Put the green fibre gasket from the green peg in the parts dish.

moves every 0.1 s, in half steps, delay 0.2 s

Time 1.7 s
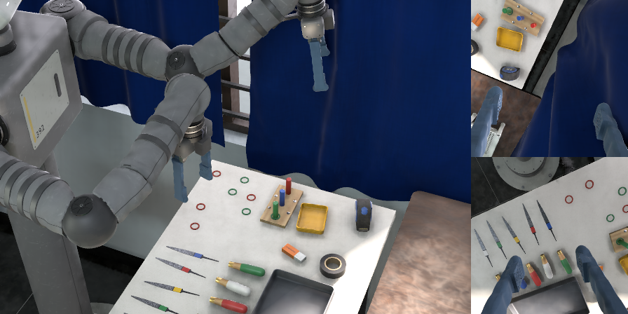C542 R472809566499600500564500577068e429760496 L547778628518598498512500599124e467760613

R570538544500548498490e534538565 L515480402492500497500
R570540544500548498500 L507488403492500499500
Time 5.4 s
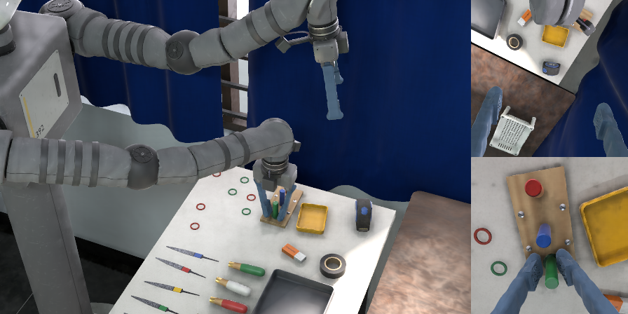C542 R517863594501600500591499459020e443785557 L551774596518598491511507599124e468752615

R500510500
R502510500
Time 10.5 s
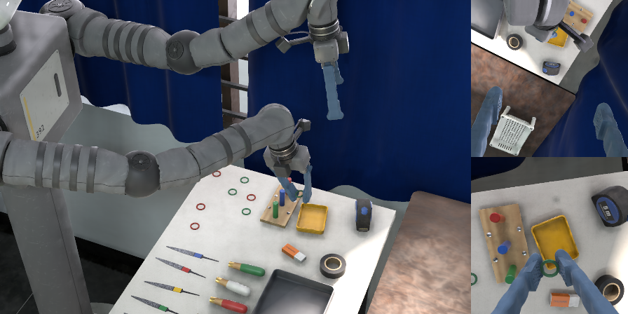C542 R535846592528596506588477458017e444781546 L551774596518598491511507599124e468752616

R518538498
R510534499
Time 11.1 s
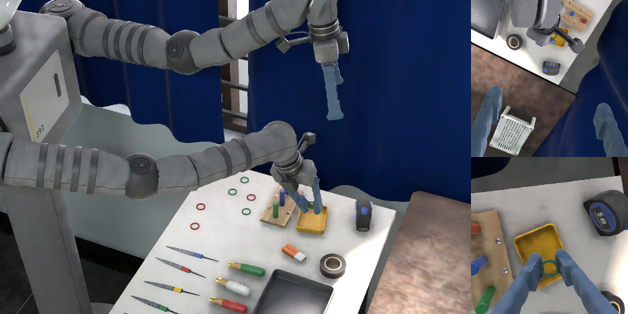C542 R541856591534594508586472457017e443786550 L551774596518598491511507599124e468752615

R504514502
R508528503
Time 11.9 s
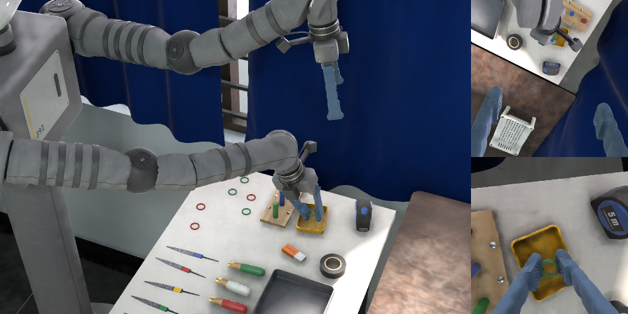C542 R542862591535593508586472457017e442787557 L551774596518598491511507599124e468752616

hold
R500500500500500500505
hold
R500502500500500500510
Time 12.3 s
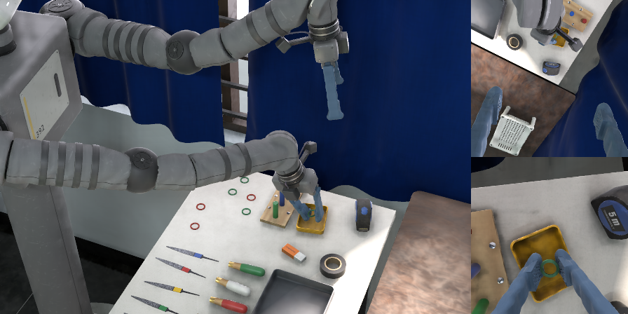C542 R542863591535593508586472457017e442787557 L551774596518598491511507599124e468752616

hold
hold
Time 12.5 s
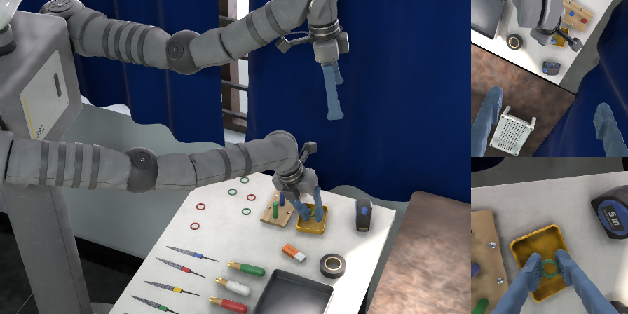C542 R542863591535593508586472457021e442787557 L551774596518598491511507599124e468752616

hold
R500498500
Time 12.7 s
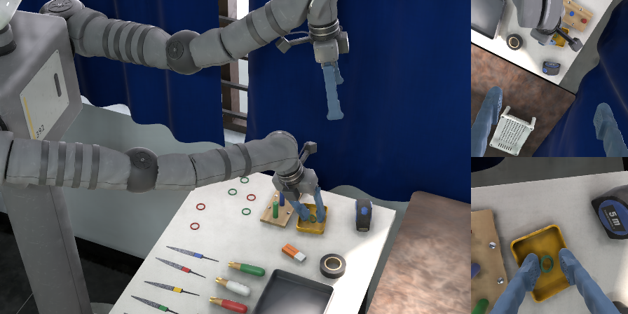C542 R542863591535593508586472457027e442787557 L551774596518598491511507599124e468752616

R500482500
R500460500
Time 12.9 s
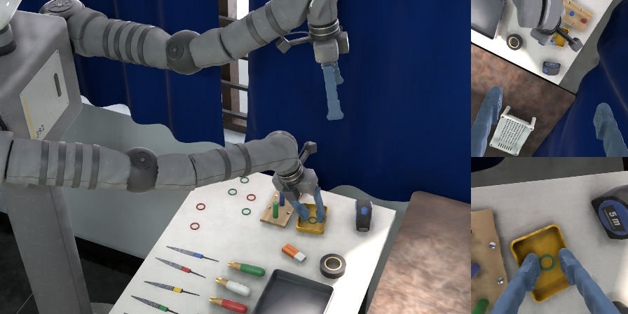C542 R542863591535593508586472457027e442787557 L551774596518598491511507599124e468752616

R500432498
R500410500
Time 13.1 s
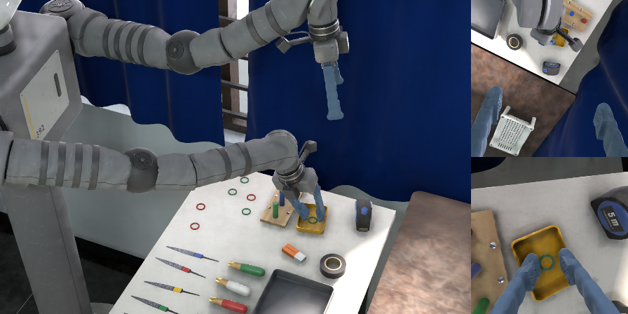C542 R542861591535593508586471457027e442787557 L551774596518598491511507599124e468752616

R500396500
R500398500
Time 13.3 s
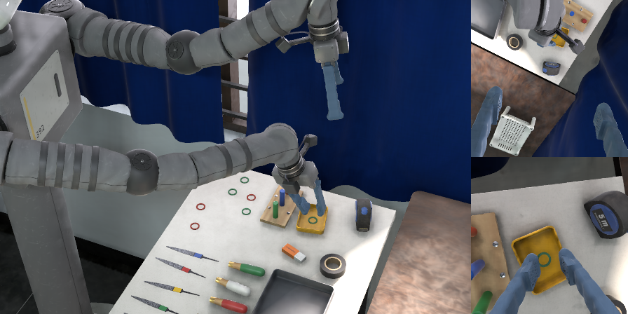C542 R542855591535593508586471457027e443785553 L551774596518598491511507599124e468752616

R500416500
R500440500
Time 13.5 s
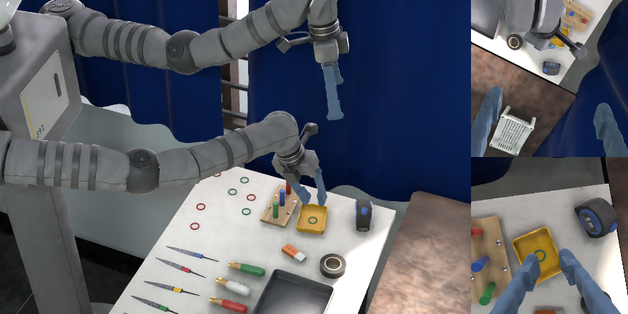C542 R542846591535593508586471457027e444781550 L551774596518598491511507599124e468752616

R500466500
hold
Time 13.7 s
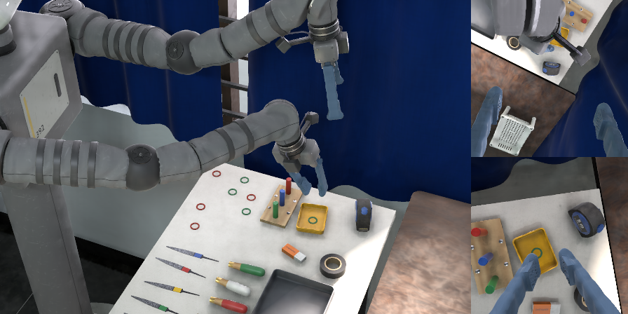C542 R542838591535593508586471457027e445777548 L551774596518598491511507599124e468752616

hold
hold
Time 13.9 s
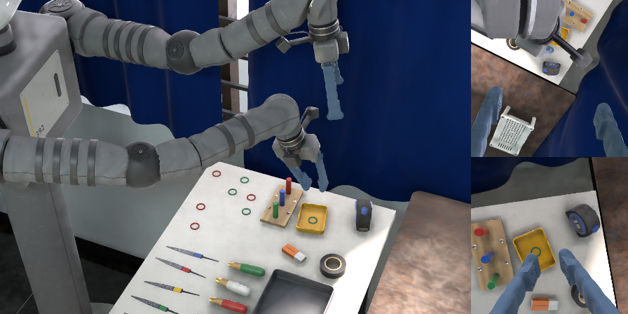C542 R542836591535593508586471457027e445775547 L551774596518598491511507599124e468752616

hold
hold
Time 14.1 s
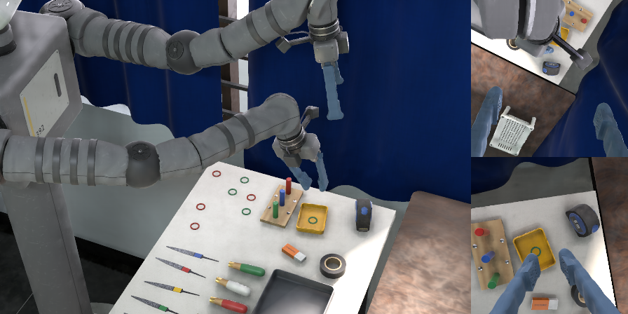C542 R542835591535593508586472457027e445774547 L551774596518598491511507599124e468752616

hold
hold
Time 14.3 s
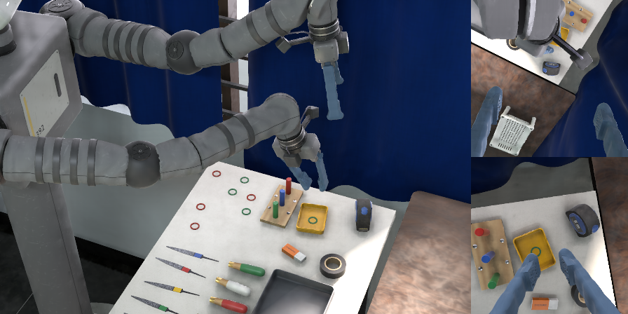C542 R542835591535593508586472457027e445774547 L551774596518598491511507599124e468752616

hold
hold
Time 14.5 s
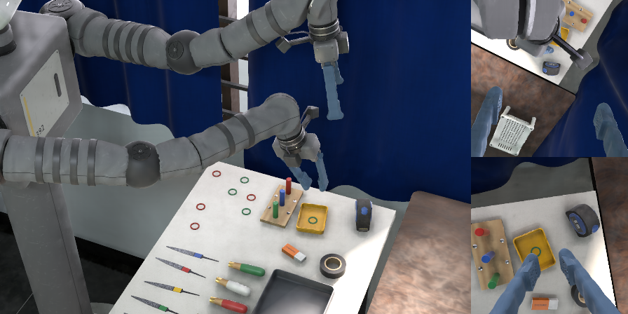C542 R542835591535593508586472457027e445774547 L551774596518598491511507599124e468752616

hold
hold
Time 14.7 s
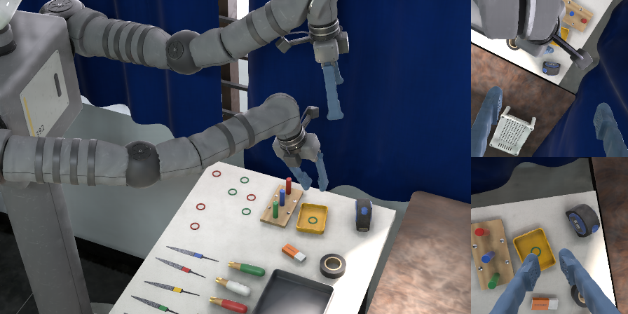C542 R542835591535593508586472457027e445774547 L551774596518598491511507599124e468752616

done
